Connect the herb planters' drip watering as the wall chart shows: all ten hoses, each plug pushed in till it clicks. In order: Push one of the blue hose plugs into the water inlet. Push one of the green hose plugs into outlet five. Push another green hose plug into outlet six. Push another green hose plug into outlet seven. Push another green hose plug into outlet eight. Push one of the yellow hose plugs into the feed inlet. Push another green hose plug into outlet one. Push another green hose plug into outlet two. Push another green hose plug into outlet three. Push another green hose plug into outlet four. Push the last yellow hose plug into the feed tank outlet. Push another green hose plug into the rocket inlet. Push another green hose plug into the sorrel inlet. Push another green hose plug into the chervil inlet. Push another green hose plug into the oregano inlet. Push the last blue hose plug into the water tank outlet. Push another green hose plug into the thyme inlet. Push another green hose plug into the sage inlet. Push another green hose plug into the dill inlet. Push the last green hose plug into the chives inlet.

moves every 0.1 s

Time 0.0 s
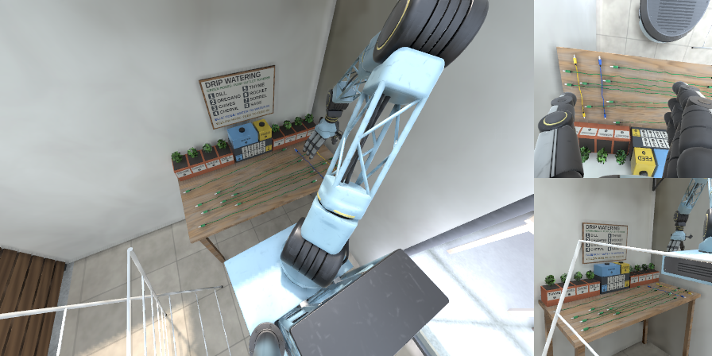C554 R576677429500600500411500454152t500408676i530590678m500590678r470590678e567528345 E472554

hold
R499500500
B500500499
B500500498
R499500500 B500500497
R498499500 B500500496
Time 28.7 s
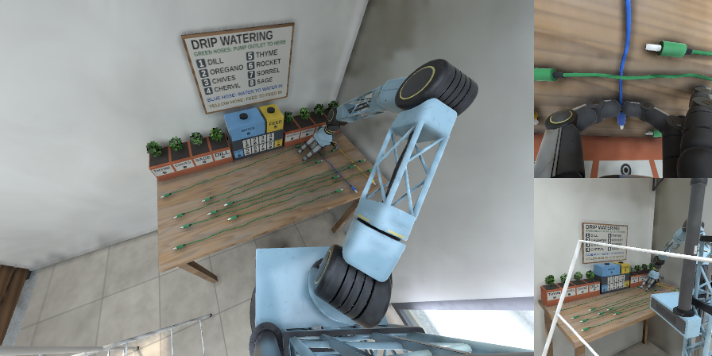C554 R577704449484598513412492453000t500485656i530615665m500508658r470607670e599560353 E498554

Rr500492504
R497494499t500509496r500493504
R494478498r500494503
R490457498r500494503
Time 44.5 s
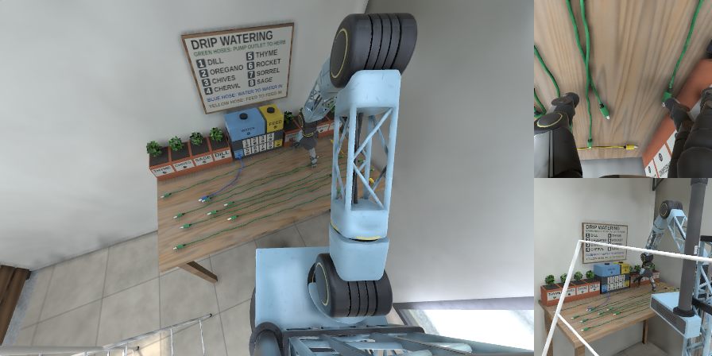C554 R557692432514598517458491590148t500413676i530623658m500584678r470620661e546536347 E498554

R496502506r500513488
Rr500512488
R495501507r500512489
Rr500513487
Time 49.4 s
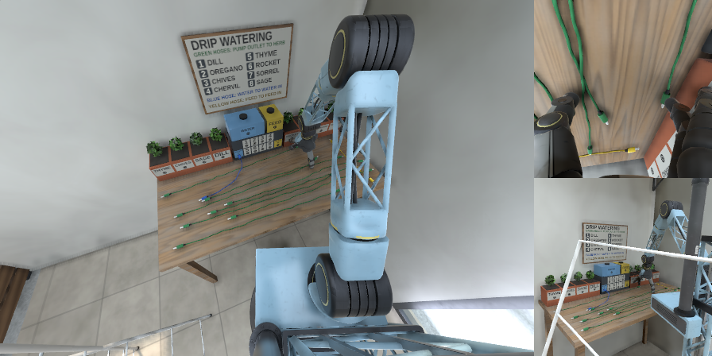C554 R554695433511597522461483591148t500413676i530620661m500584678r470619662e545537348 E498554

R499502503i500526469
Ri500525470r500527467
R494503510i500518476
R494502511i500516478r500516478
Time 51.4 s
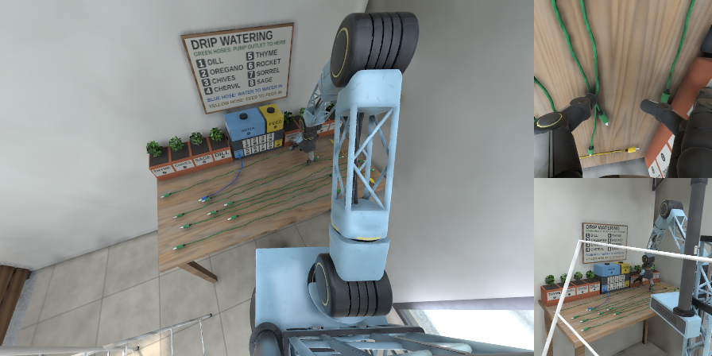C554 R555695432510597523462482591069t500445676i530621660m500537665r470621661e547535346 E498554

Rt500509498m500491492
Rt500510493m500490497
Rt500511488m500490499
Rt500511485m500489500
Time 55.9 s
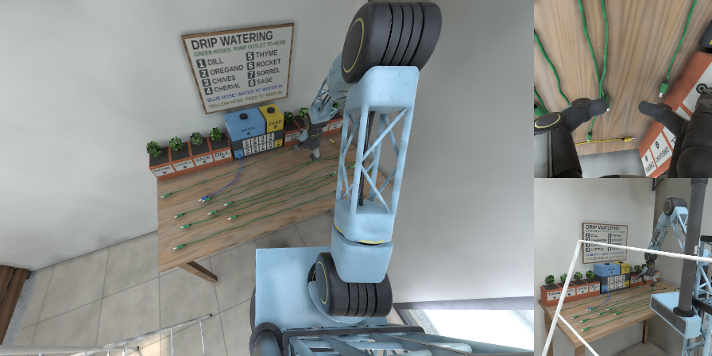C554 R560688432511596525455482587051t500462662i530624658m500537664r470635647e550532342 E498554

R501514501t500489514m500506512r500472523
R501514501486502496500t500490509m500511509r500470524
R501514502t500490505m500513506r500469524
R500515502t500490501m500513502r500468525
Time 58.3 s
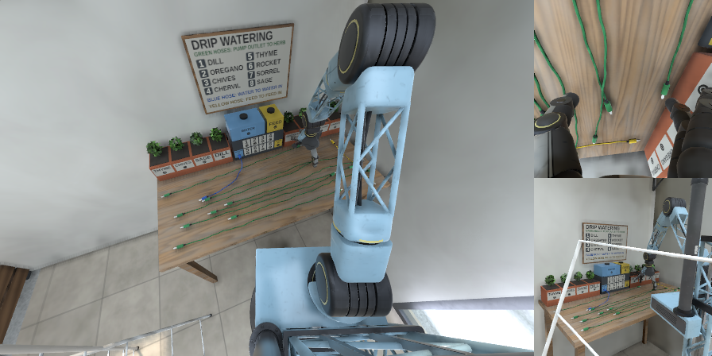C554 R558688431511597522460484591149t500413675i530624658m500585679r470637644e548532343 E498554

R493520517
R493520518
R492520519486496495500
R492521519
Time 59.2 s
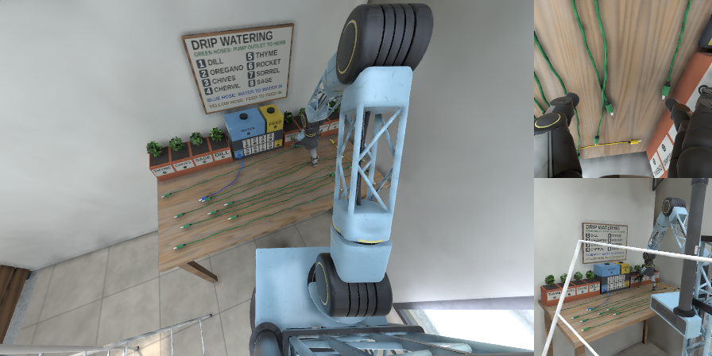C554 R557688431512597521462485591149t500413675i530624658m500585679r470637643e548532343 E498554

R490523523
hold
R490524524r500449538
R489525525486494494500
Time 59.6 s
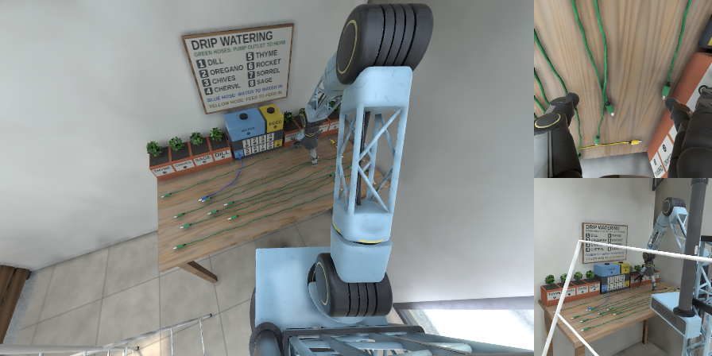C554 R557688430512597520463486592149t500413675i530624658m500585679r470638643e548532343 E498554

hold
R489526526
R489527527
R488528527
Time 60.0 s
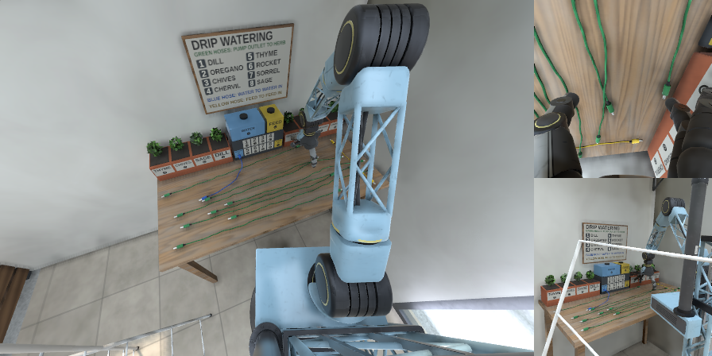C554 R557688431513597519463487592149t500413675i530624658m500585679r470638643e546532343 E498554

R487529527
R487529528486493496500
R487530528
R486531528r500449538
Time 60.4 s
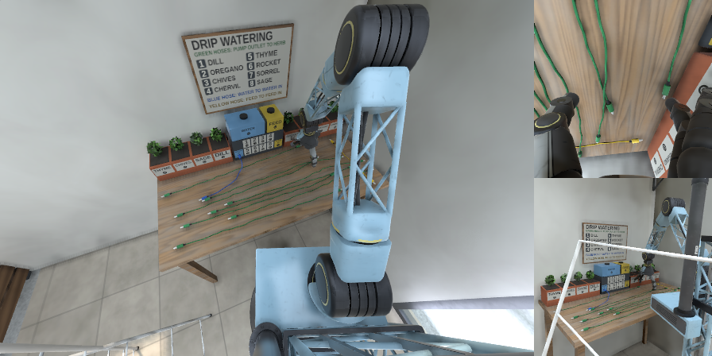C554 R557688431513597519463487592149t500413675i530624658m500585679r470637643e547533344 E498554

R485532528
R485532529486494496500
R484533529
hold
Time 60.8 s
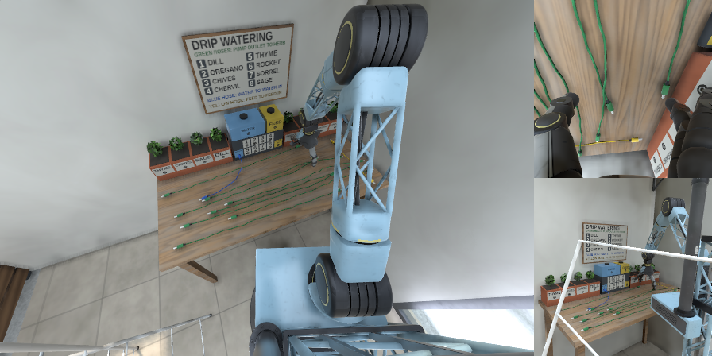C554 R557687432514597519463488592149t500413675i530624658m500585679r470635646e546532344 E498554

R485538528r500450535
R485539528485494496500r500450535
R484540528
R484543527
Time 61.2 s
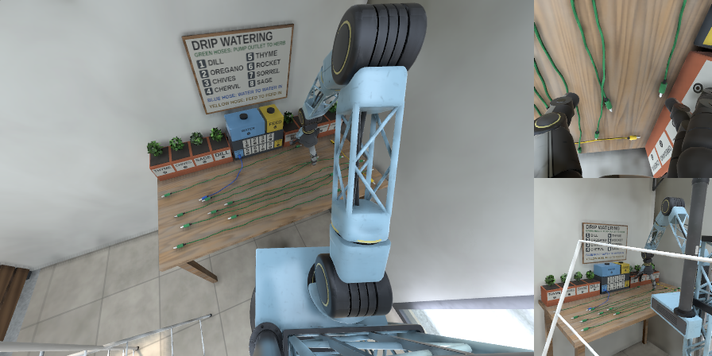C554 R556685433515597519463488592149t500413675i530624658m500585679r470630651e545532344 E498554

R500505503499500500500
hold
Rr500457528
Rm500500499r500511494
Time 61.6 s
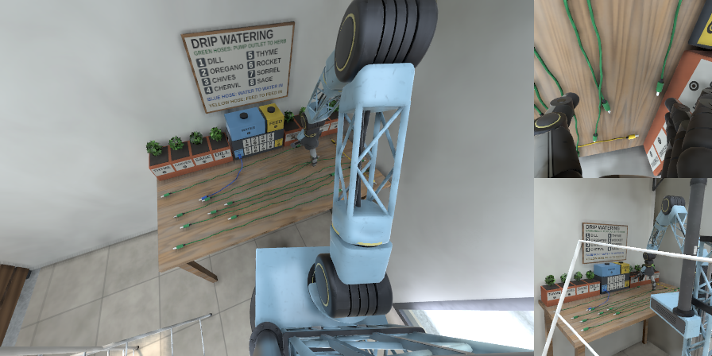C554 R556685432512595527463479590149t500413675i530623658m500585679r470589680e545530339 E498554

Ri500502498r500527484
R501502500t500504500i500503497m500498499r500533478
R500501499t500507500m500495500
Rt500510500m500492500
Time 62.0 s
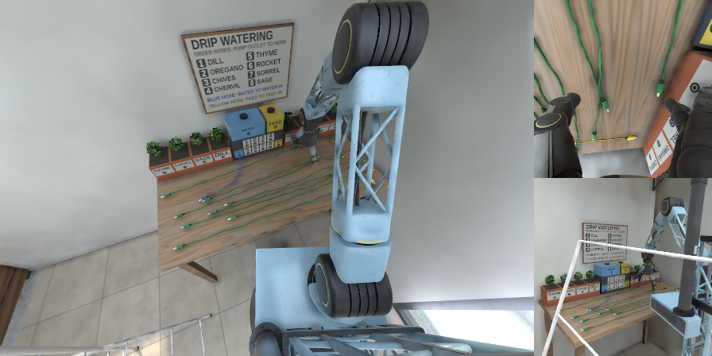C554 R557686432514597520462487592143t500416676i530621660m500582678r470620661e545532341 E498554

Rt500509500m500490500
Rt500507500m500490500r500504497
Rt500506500m500490500
Rt500506500m500489500
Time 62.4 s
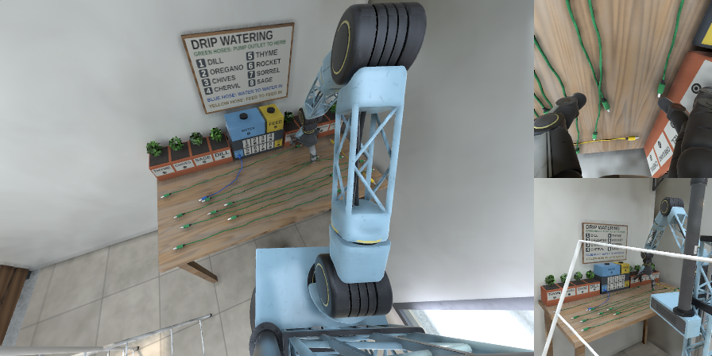C554 R556686432515597519463488592121t500426676i530621660m500570678r470621660e545532342 E498554

Rt500507500m500489500
Rt500507500i500503497m500489500
Rt500508500m500489500
Rt500508500m500488500
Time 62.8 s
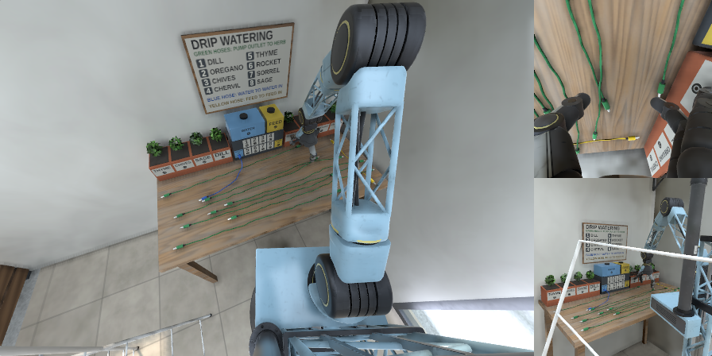C554 R556686432515597519463488592100t500433676i530621660m500557678r470621660e545532342 E498554

Rt500509500m500488498
Rt500509500m500488492
Rt500509500i500504496m500488487
Rt500509500m500489485
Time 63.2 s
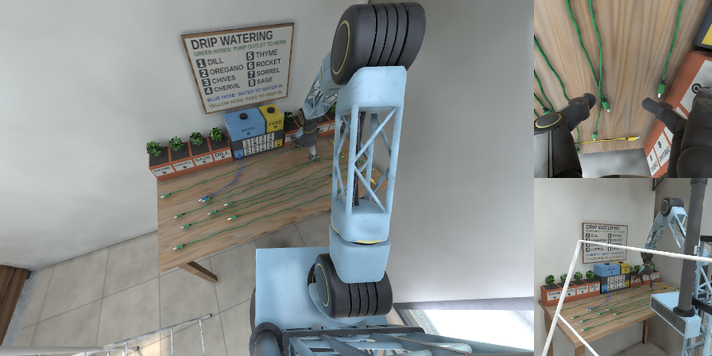C554 R556686432515597519463488592074t500442676i530620661m500540670r470621660e545532342 E498554

Rt500509500m500490490
Rt500509495m500491495
Rt500511490m500490498
Rt500511485m500490499
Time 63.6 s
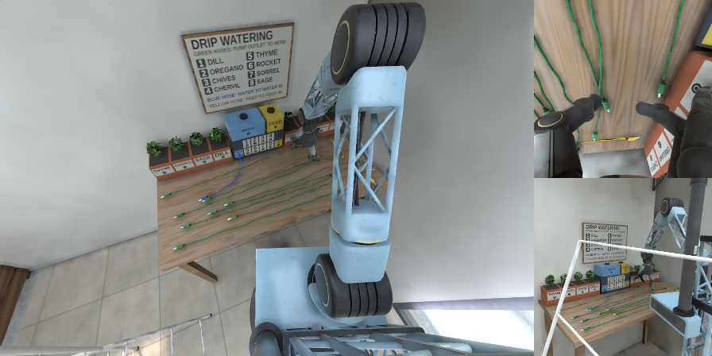C554 R556686432515597519463488592051t500454672i530620661m500528661r470621660e545532342 E498554

Rt500511486m500494500
Rt500510490m500495500
Rt500508495m500496500
Rt500506499
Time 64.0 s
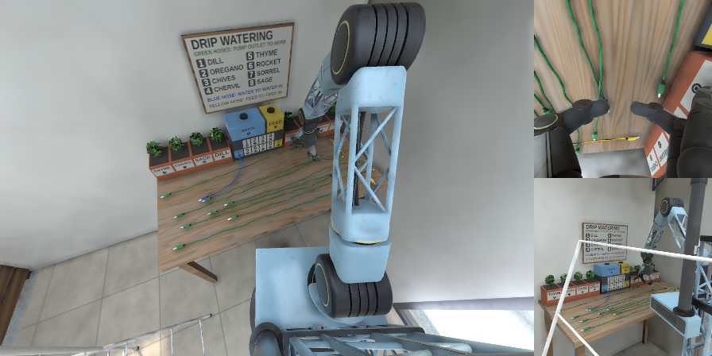C554 R556686432515597519463488592030t500468657i530620661m500521660r470621660e545532342 E498554

Rt500505501
Rt500506501m500499500
Rt500506500
Rt500505500
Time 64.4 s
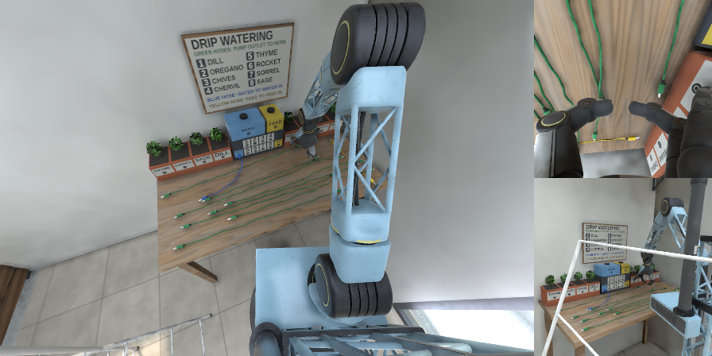C554 R556686432515597519463488592022t500474658i530620661m500519660r470621660e545532342 E498554

Rt500505500
Rt500499500
Rt500502499i500504497m500495498r500502498
Rt500505497i500500499m500490495r500499501
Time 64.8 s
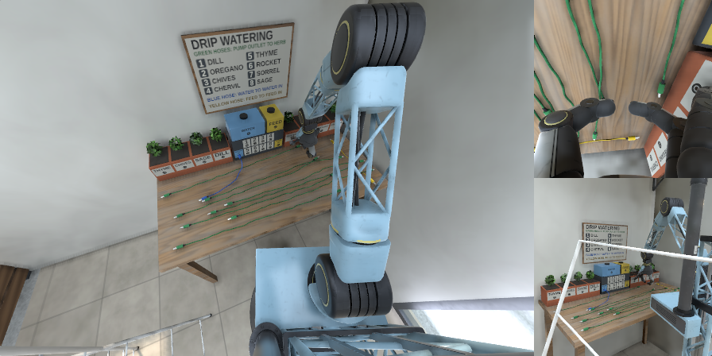C554 R556686432515597519463487592019t500476658i530620661m500518660r470621660e545532342 E498554

Rt500509496i500496503m500486493r500495504
Rt500502501i500504496m500504502r500502498
Rr500505495
hold
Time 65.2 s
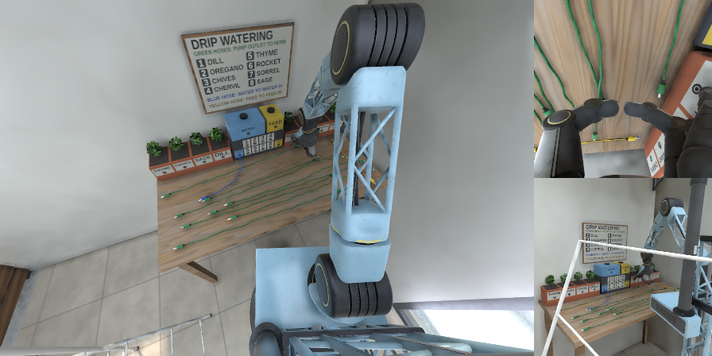C554 R556686432515597518463488592010t500481657i530621660m500514658r470621660e545532342 E498554

Ri500503498
R500498500r500502498
R500488500i500503497r500504497
R500476500i500503497
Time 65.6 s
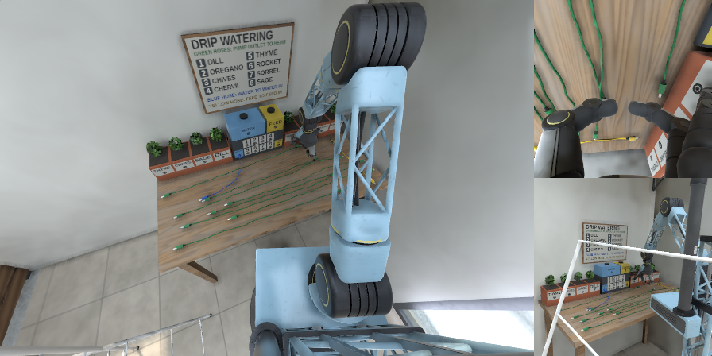C554 R557685431515597518463489592015t500480658i530622659m500518660r470622659e545532341 E498554

R500468500
R500468500i500504497r500504496
R500479500r500500499
Ri500499500r500499501
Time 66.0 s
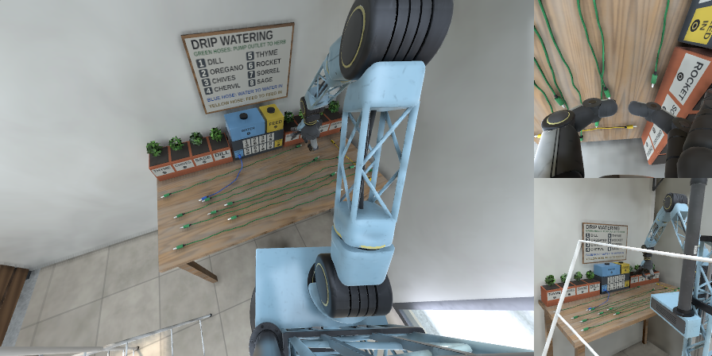C554 R557673432515597519463488592016t500479658i530627655m500518660r470624657e546526335 E498554

Rr500502498
Ri500501499
R501501499i500503497r500502498
R507517495499498500500i500503497r500502498
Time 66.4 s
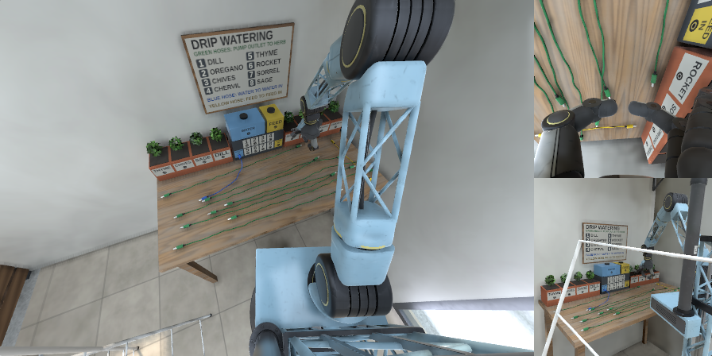C554 R557673432515597518463488592016t500479658i530622659m500518660r470623658e546526335 E498554

R513536490497496500500i500504496
R515546493497496500500
R511542500497496500500
R506526502
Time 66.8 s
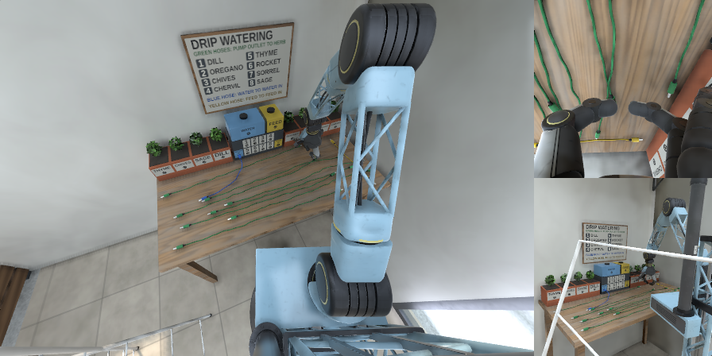C554 R562689429514598515458492590016t500479658i530622660m500518660r470623659e549533343 E498554

R502510501
hold
hold
R488497497496501500500
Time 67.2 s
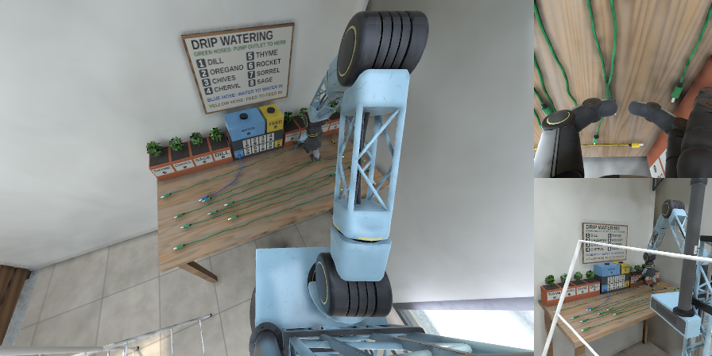C554 R562692430514598515457493590016t500479658i530622660m500518660r470623659e550535345 E498554

R476493493492501501500
R466490491489502502500
R466490491487504503500
R464491491485505503500
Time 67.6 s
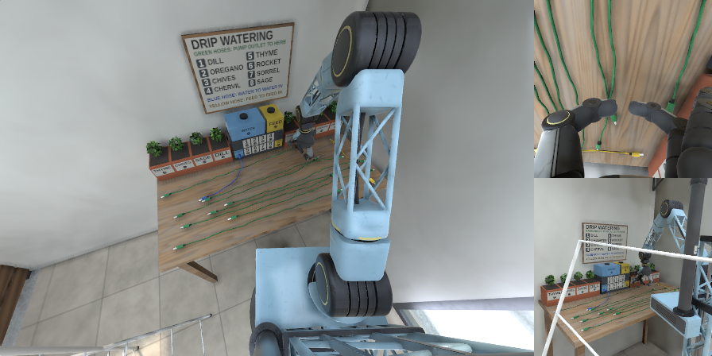C554 R550688426512599501460504592016t500479658i530622660m500518660r470623659e547536346 E498554

R465494491485505503500
R470504492488504503500
R478515494491503503500
R488524498494502502500
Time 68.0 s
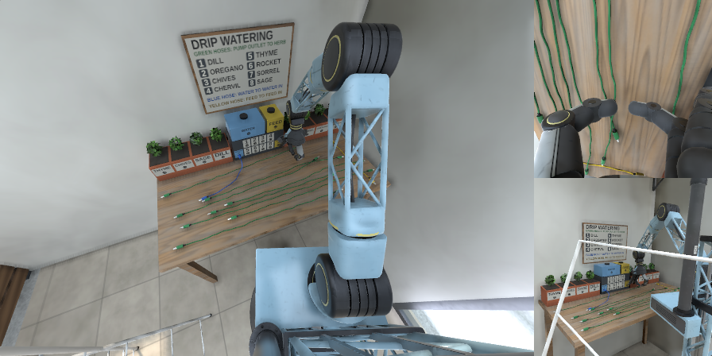C554 R538690423508598484465518592016t500479658i530622659m500518660r470623659e544541351 E498554

R495526501
R499521501
R500513501
R500506500
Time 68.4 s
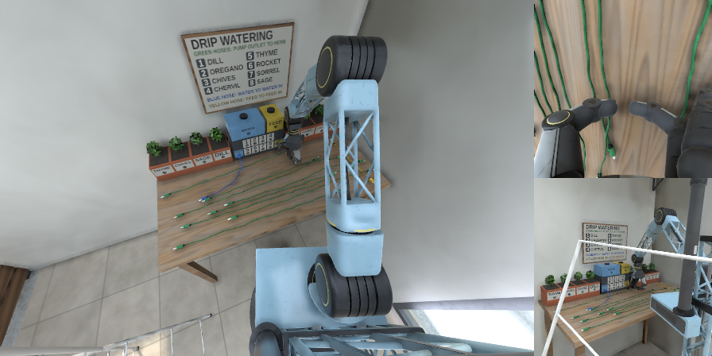C554 R537698423507598481466520592016t500479658i530622659m500518660r470623659e544547356 E498554

Ri500502498r500502498
R500503500i500503497
Rr500502497
R500502498r500503497
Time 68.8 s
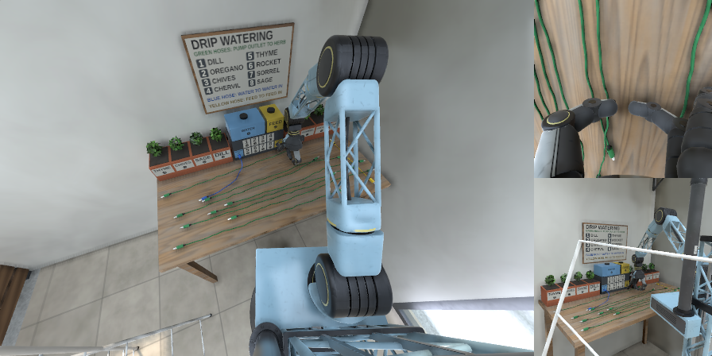C554 R537699423506598483466518592016t500479658i530622659m500518660r470623659e544546356 E498554

R501501491i500504496
R503500483r500504496
R504500475i500504495r500503496
R505500472r500503496
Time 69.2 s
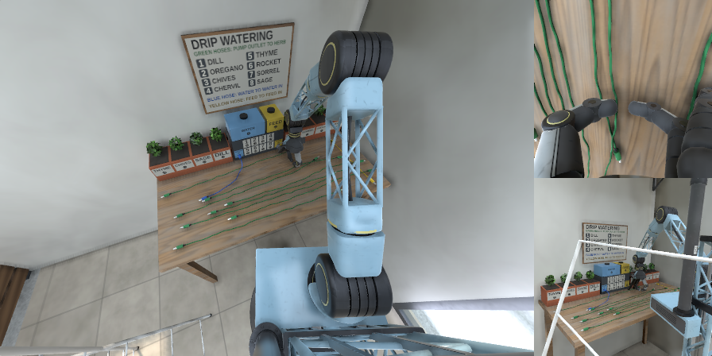C554 R538698417506598483466519592016t500479658i530623658m500518660r470624658e544543353 E498554

R504500471i500505495r500503496
R504500471i500506494r500503496
R504500471r500504495
R505501471i500504495r500504495
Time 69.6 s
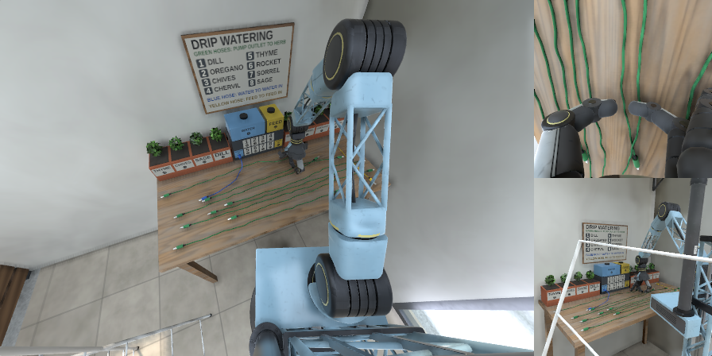C554 R539698405507598482466519592016t500479658i530625657m500518660r470624658e545538348 E498554

R505501471i500502498r500504494
R504500473i500501499r500504494
R504495477i500502498r500501497
R504489483i500502498r500502495
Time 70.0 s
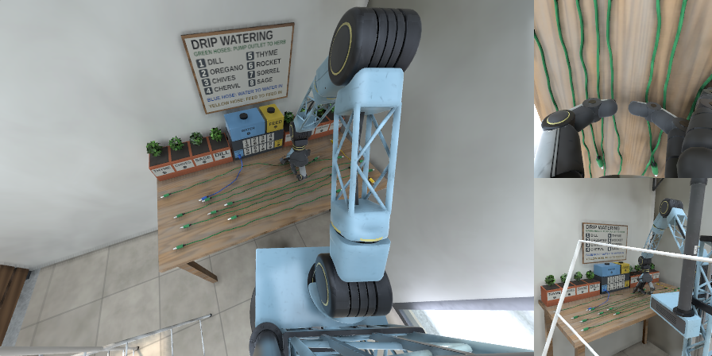C554 R541698395507598482466519592016t500479658i530624657m500518660r470624658e545533343 E498554

R503481492i500502498
R503475500r500503497
R502474504r500502498
R502477504i500502498
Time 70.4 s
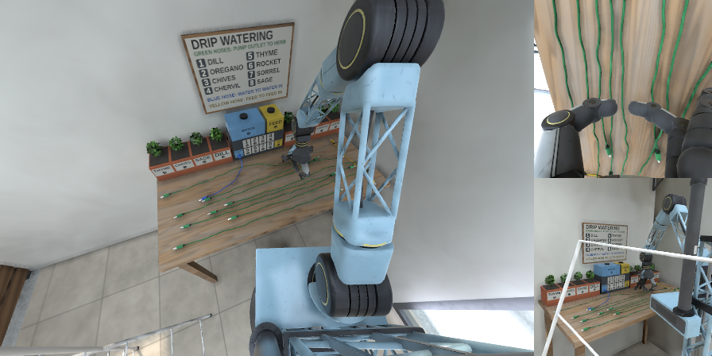C554 R542689393507598482466520592016t500479658i530624658m500518660r470622660e546528337 E498554

R501486503
Rr500503497
hold
Rr500503497
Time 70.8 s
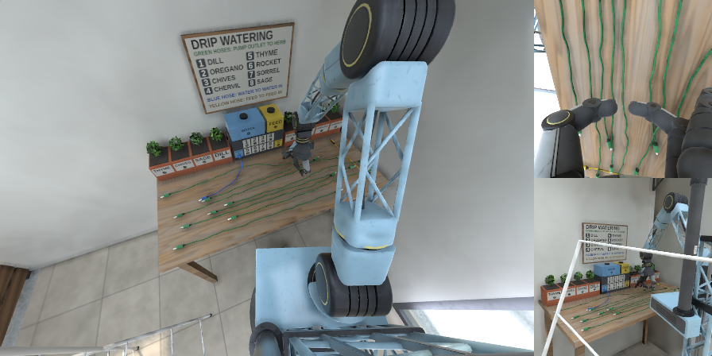C554 R543685394507598481466520592016t500479658i530624658m500518660r470620661e547527335 E498554

R501499503501500500500r500503497
R504497522504497499500r500503497
R508497543508494498500r500503497
R510502557515489497500r500503497
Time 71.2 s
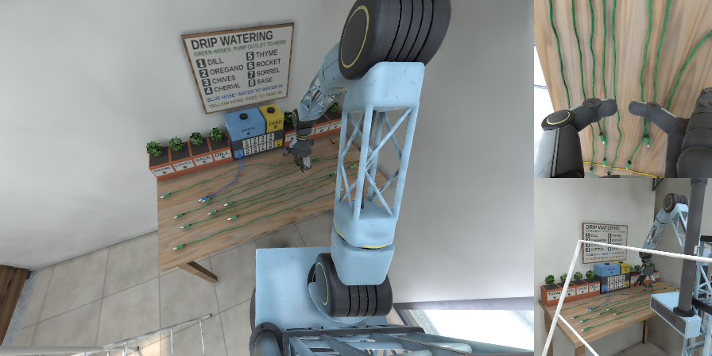C554 R544684403509599487462515591016t500479658i530624658m500518660r470618662e547528337 E498554

R512508558522486496500r500506494
R512515548521487497500
R512519536515491498500
R509515521508495499500
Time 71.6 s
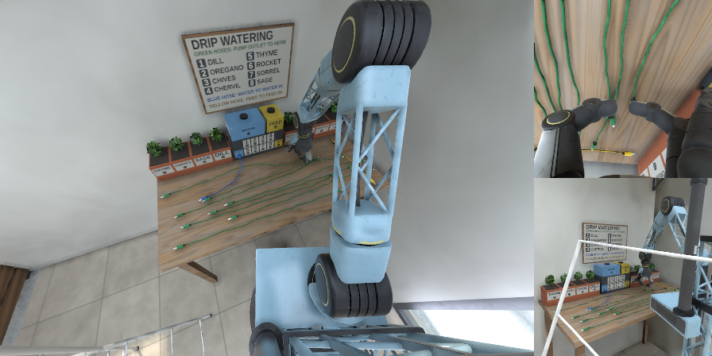C554 R549690423512598512448496585016t500479658i530624658m500518660r470619662e545532341 E498554

R504506507
R501500500
hold
hold
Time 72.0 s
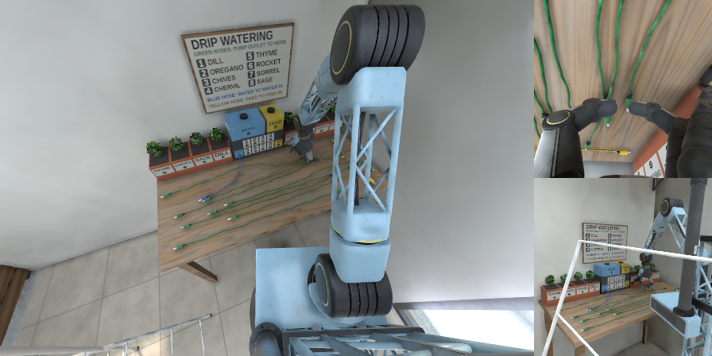C554 R550691425513598516446494584016t500479658i530624658m500518660r470619662e545533342 E498554

hold
R501502502t500497500m500503500
R503505504t500493500m500507500
R504507505t500490500m500510500
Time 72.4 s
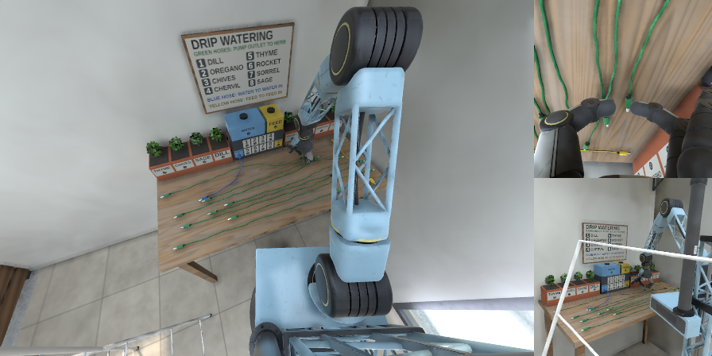C554 R551693426513598516446493584023t500476658i530624658m500523660r470619662e545533343 E498554

R503507505501501500500
R503508504
R502510503
R503510503
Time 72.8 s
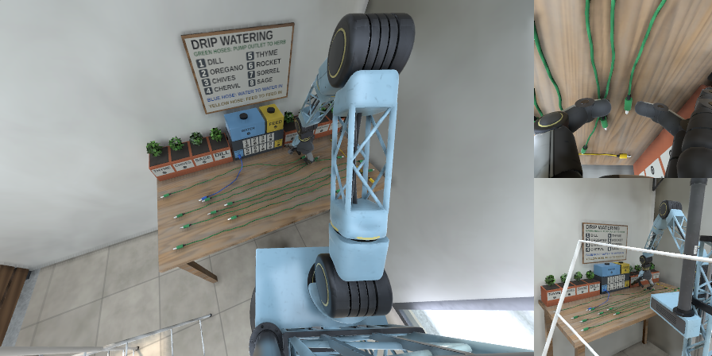C554 R552696428513598516447493584036t500469658i530624658m500529660r470619662e545536346 E498554

R502509502
R501509501
R501510501
R501510501
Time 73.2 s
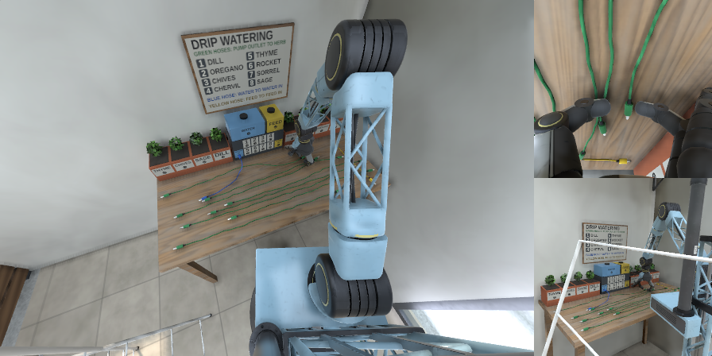C554 R553700428513598516447493584036t500469658i530624658m500529660r470619662e545538349 E498554

R501510501
R500509500
R500509500
Rt500502501i500501499m500498500
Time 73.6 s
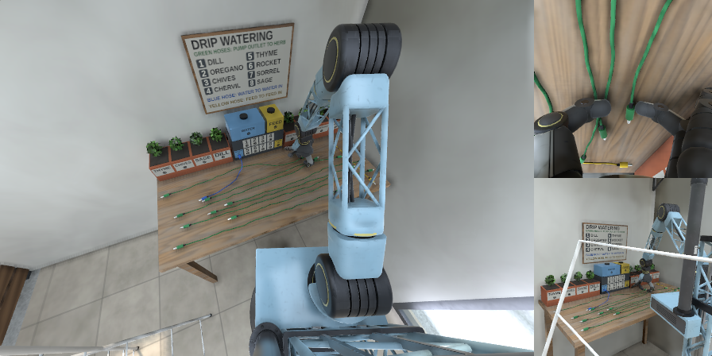C554 R553703428513598516447493585035t500470656i530624658m500529660r470619662e545540351 E498554

Rt500500502m500495500
Rt500499502
Rm500495500
Rm500495500
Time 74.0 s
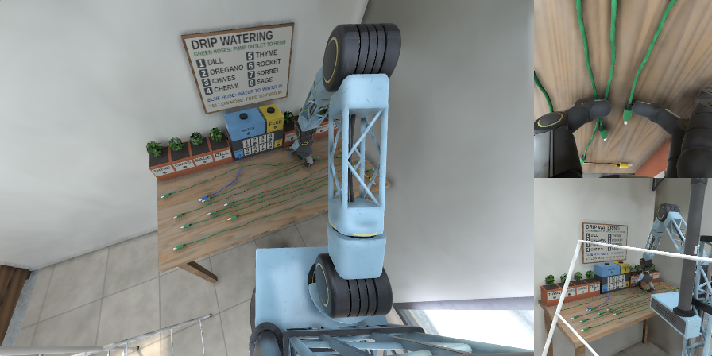C554 R553703428513598515447494585030t500470655i530623659m500523660r470619662e545540351 E498554

Rt500498503m500495500
Rm500495500
Rm500495500
Rm500495500
